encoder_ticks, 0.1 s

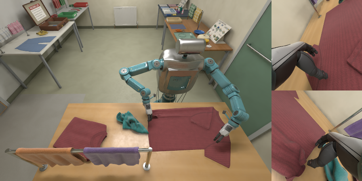R joints 55 79 -56 127 51 -57 46, 472 -322 859, 0 0 -100, 99 15 0, 61, tips 15 9 124, 21 85 125, 4 85 125. L joints 75 32 -54 66 76 -65 -25, 659 200 862, 0 0 -100, -67 74 0, 80, tips 15 1 125, 22 -94 126, 4 -94 125. Torso joints 233. Base. Camera 1061 -435 1793, -70 0 -72, 1 100 -1
2670,2945,1412,3488,2628,1396,2569,61,15,9,124,21,85,125,4,85,125,2904,2411,1428,2796,2918,1309,1758,80,15,1,125,22,-94,126,4,-94,125,233,0,0,2048

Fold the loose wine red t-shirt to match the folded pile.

2699,2892,1415,3469,2595,1317,2637,65,15,6,124,21,87,125,4,88,125,2908,2407,1420,2808,2863,1328,1863,80,15,1,125,22,-93,126,4,-93,125,233,0,0,2048
